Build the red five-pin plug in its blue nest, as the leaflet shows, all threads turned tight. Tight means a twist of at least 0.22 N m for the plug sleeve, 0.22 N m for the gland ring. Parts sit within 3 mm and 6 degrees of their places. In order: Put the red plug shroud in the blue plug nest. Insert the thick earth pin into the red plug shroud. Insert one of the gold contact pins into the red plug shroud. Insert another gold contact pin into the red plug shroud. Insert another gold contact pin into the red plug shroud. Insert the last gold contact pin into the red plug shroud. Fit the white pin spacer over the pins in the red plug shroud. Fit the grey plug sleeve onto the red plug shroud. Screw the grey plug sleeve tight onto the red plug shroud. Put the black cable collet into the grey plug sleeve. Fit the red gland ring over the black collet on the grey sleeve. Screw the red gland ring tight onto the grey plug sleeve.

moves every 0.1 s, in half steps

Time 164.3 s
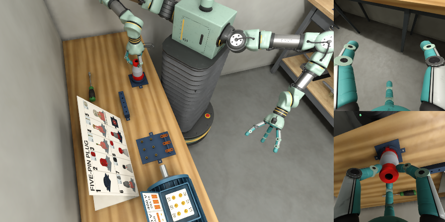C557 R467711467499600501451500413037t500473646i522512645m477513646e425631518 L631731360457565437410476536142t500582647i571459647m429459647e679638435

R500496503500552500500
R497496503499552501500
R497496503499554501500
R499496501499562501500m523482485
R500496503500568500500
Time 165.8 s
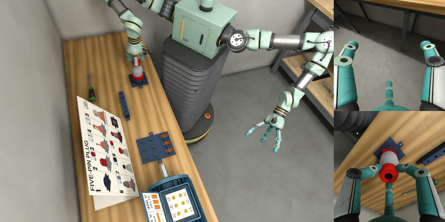C557 R467711468500600501418501442037t500472646i522511645m477513646e426627518 L631731360457565437410476536142t500582647i571459647m429459647e679638435

hold
hold
hold
R499498501500470500500
R500498503500446500500t500518493i478491490m518483489
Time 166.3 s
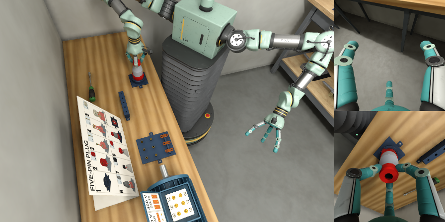C557 R467711468499600501418500442037t500472646i522511645m477513646e426626518 L631731360457565437410476536142t500582647i571459647m429459647e679638435

R500498503500444500500t500515494i481492492m515485491
Rt500514494i486492493m515488492
Rt500512496i490491495m516491493
Rt500511496i492491496m515492494
Ri493491496m515493494
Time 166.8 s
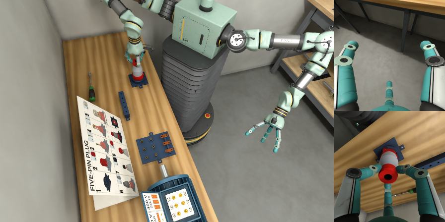C557 R468711467499600501435500424037t500472646i520513645m474510646e425628518 L631731360457565437410476536142t500582647i571459647m429459647e679638435

Rt500511496i494492496m514494494
Rt500505498i497496498m507497497
R497500503t500500501i499500500m500499500
Rt500499500i500501500m498500500
Rt500498500i501501500m497501500
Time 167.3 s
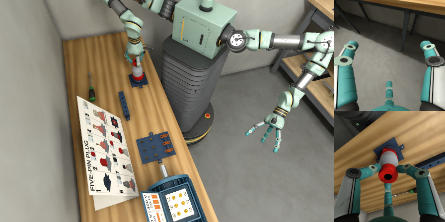C557 R467711467499600501435500424041t500470646i521514645m473511646e425628518 L631731360457565437410476536142t500582647i571459647m429459647e679638435

R500484503t500497499i503502500m497501500
R500460503497500500500t500492500i509505501m493505500
R496436493493500501500t500484500i519510501m488510500
R490424476487500507500i519509501m488510501
R484424457479500512500t500491500i512505500m492508500
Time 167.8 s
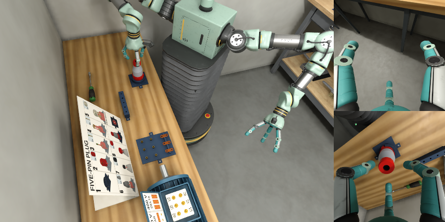C557 R466702465498600497435496424075t500454646i540524646m460521647e427624521 L631731360457565437410476536142t500582647i571459647m429459647e679638435

R480434445470500518500i504502500
R477444442461500523500m499502500
R478454443459500526500
R480462447456498526500
R480466447456498526500
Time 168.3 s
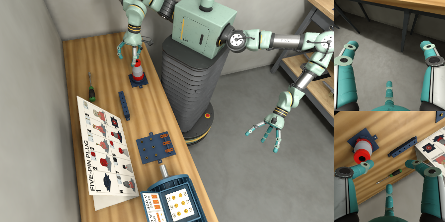C557 R462692452481594471438466429080t500452646i542525646m458524647e430619523 L631731360457565437410476536142t500582647i571459647m429459647e679638435

R480468447454498525500
R477468444454500525500e493514490
R477466439456500523500e492518483
R474464433459500521500
R474466433466500516500
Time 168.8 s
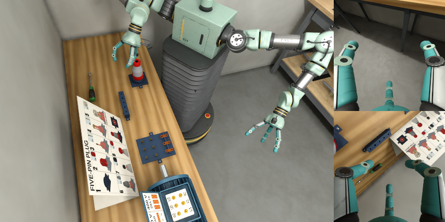C557 R456685439467576444447436444080t500452646i542525646m458524647e429621521 L631731360457565437410476536142t500582647i571459647m429459647e679638435

R475470440477500511500
R481478457487500507500
R489486477
hold
hold
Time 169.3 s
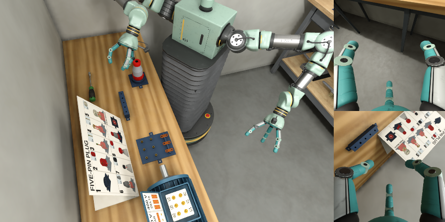C557 R453681431464570439449430449080t500452646i542525646m458524647e428622518 L631731360457565437410476536142t500582647i571459647m429459647e679638435

hold
hold
R500498503
hold
hold
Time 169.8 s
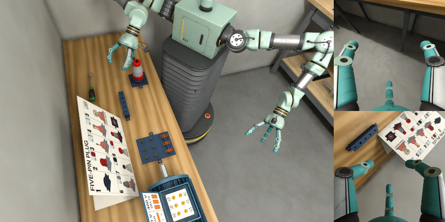C557 R453681431464570439449430449080t500452646i542525646m458524647e428622518 L631731360457565437410476536142t500582647i571459647m429459647e679638435

hold
hold
hold
hold
hold
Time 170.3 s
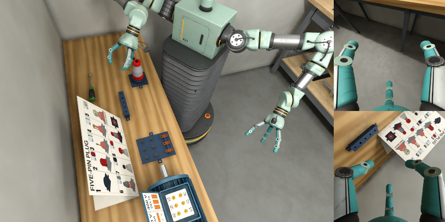C557 R453681431464570439449430449080t500452646i542525646m458524647e428622518 L631731360457565437410476536142t500582647i571459647m429459647e679638435

done
